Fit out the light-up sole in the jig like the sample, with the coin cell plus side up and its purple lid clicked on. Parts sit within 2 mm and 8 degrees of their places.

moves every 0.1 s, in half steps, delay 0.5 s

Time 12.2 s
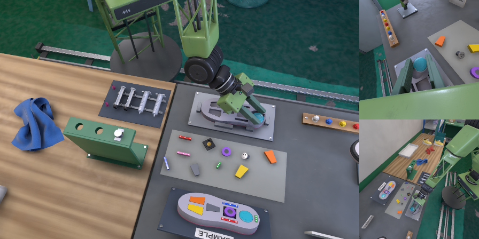C565 R555668328571556456448499415031e490526395

hold
hold
hold
R500502500
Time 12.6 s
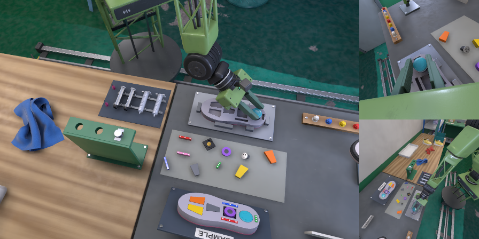C565 R555669330571556457448500415031e491526395

R500506500
R500508500
R500508500
R500508500
R500508500
hold
R500502500
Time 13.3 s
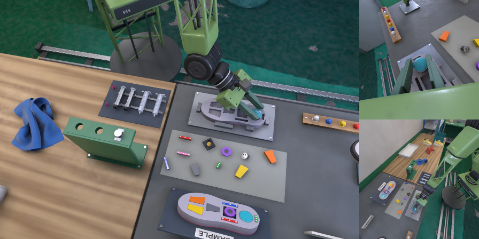C565 R555670330571556457448500415031e491526394

hold
hold
R500500500502502501510
R500500500502502501508
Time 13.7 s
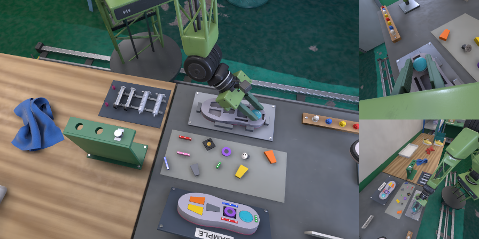C565 R555671330571556457448500415031e492528393

R500500500500500500500
hold
R500494500
R500484500
R482480491
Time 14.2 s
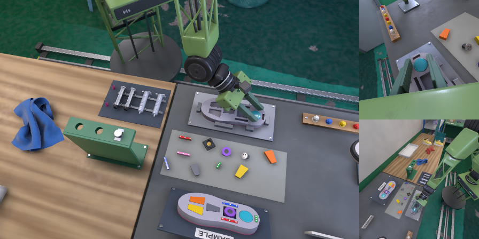C565 R555672330570556457447500415041e492528393

R453482474
R429488457502500501507
R416494451501500502500
R409500447501500502500
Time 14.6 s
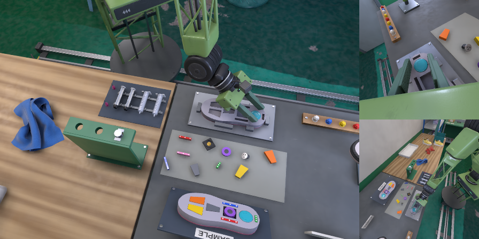C565 R555671330570556457448500415039e492527394

R407504446501500502500
R413510448503500503500
R422514454
R442516464501500502500
